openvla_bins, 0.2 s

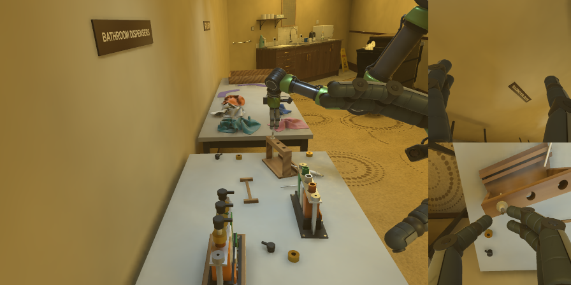R 278 -83 1390, 7 93 36, -4 37 -93, 20, tips 0 -19 145, 12 18 147, -12 17 147. L 148 16 287, -97 21 -12, 24 91 -35, 126, tips 0 75 145, 12 -74 147, -12 -74 147. Base. Camera 653, -7 -93 -37

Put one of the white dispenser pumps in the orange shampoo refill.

128 129 128 128 128 128 41 128 128 128 128 128 128 128 128 128 128 128 128 128 128 128 255 128 128 128 128 128 128 128 128 128 128 128 128
